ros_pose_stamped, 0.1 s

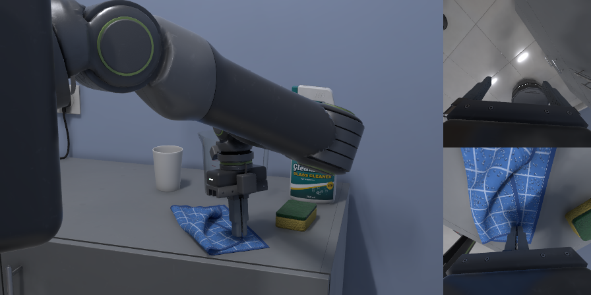R 339 -572 23, -15 1 -99, 2 -100 -1, 2. L 641 234 55, 0 0 -100, 0 -100 0, 110. Camera -566 -14 461, 84 -48 -25, -49 -87 1
right_pose: {position: {x: 0.3389, y: -0.5717, z: 0.0230}, orientation: {x: -0.997, y: -0.010, z: 0.075, w: 0.005}}
right_gripper: {position: 0.0022}
left_pose: {position: {x: 0.6406, y: 0.2338, z: 0.0547}, orientation: {x: -1.000, y: 0.000, z: 0.001, w: 0.001}}
left_gripper: {position: 0.1100}

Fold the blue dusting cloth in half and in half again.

right_pose: {position: {x: 0.3353, y: -0.5737, z: 0.0397}, orientation: {x: -0.996, y: 0.012, z: 0.072, w: 0.051}}
right_gripper: {position: 0.0000}
left_pose: {position: {x: 0.6406, y: 0.2339, z: 0.0547}, orientation: {x: -1.000, y: 0.000, z: 0.001, w: 0.001}}
